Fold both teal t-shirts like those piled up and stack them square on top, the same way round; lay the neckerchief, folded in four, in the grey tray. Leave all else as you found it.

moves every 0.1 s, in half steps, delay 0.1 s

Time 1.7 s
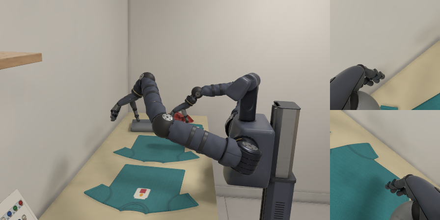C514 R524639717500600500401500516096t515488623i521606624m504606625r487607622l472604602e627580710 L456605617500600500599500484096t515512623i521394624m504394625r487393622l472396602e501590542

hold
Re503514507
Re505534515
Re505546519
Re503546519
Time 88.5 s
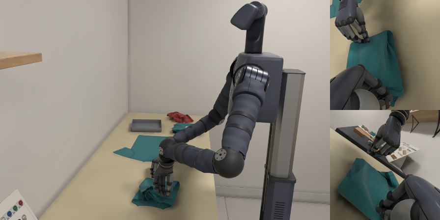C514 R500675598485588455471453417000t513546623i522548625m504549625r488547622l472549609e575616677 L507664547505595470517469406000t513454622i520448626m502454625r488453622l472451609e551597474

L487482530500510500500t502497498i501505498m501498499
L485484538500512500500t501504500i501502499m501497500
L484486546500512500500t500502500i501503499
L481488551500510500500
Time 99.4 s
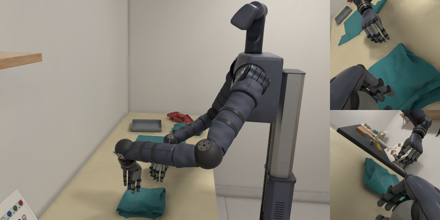C514 R500672597487590459472457414023t514528624i523566628m503567627r487566623l471568610e572614679 L474655537499600492485492402024t511473622i526435629m502434628r487435622l471432610e535593481

R500472478511494496500i499504499l501505499 L489504553498500500500t502504501i498493499m501495499l501495499
R501476474513494496500i499501499 L488504555t502500501i498495498r500498500
R501484472513494496500 L488504557t501499501i498495499m501500499
R502490468513494496500t501501500i499499499 L490504559500500502500t501499501i498499499
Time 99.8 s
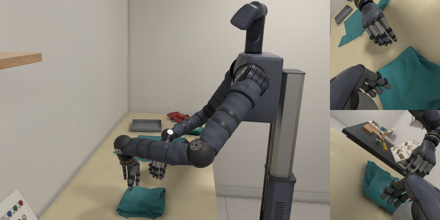C514 R500666593491594466475465410046t514516624i522577626m504576625r488577622l472579609e565610681 L471655548499600491485491402048t513485623i524422628m503423626r488423621l472421609e530595488

R500496467513494496500 L490506557i499501499
R500498464513494498500t501501501 L492508556i499502499
R503500462513494498500 L493510554i499502499
R503500460513494498500 L495516552t501499501i499501499
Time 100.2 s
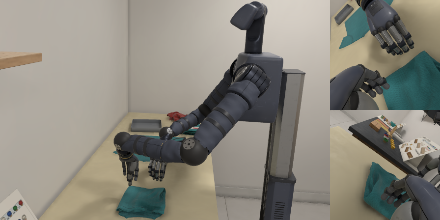C514 R500665586494597475479474406044t515517624i521576625m504577625r488577622l472579609e558609677 L469657561498600490485490402046t514484624i522422627m504423626r488423622l472421609e526598497

R501500460513494498500 L496522548
R501500462513496498500 L497528542i500500499
R502502464511496498500 L498528536
R502502468509496497500 L499528530
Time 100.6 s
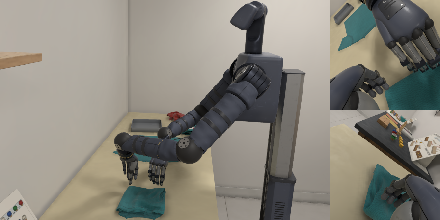C514 R500666577497599484482484403044t515517625i521576625m504577625r488577622l472579609e552609669 L468661571498600490485490402045t515483624i521424626m504423626r488423622l472421609e523600506

R501502472506496499500 L499524526
R501508484504498501500 L499520516
R501514494 L499516504
R500518498 L500518500
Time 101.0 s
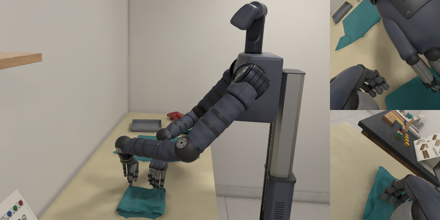C514 R500667572498599489484489402044t515517625i521576625m504577625r488577622l472579609e549609663 L468667577498600490485490402045t515483624i521423625m504423626r488423622l472421609e522601512

R500522500 L502520500
R502524500 L502522500
R502526500 L500524500
R500524498 L500524500
